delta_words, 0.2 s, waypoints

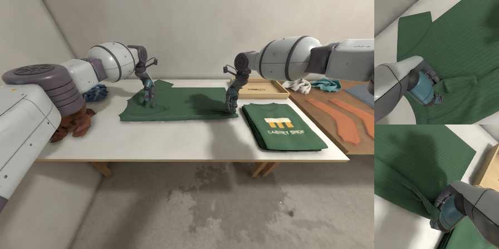R 258 461 586, 1 77 -64, -1 64 77, 39, tips 22 29 153, 30 87 155, 6 89 155. L -240 458 679, 0 77 -64, 0 -64 -77, 37, tips 21 -29 154, 30 -87 155, 6 -87 155. Base. Head 0 45. Camera 502, 0 71 71, 100 0 0

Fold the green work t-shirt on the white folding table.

R up 3 away 5 open 1t500500500i500500500m500501500 L up 3 away 5 tipaway 0 open 1t500500500i500500500m500499500
